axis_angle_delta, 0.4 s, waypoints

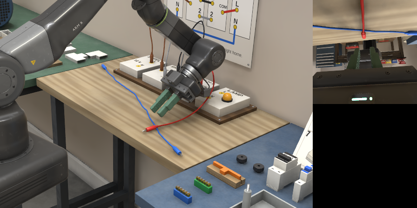R 501 -131 860, -77 20 -60, -25 -97 0, 23. Base. Camera -528 -939 1473, 71 57 -41, 63 -77 3

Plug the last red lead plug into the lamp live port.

position: -1.4 0.8 -3.9; rotation: -0.34 -0.94 0.00 1.1
base: 0.0 0.0 0.0
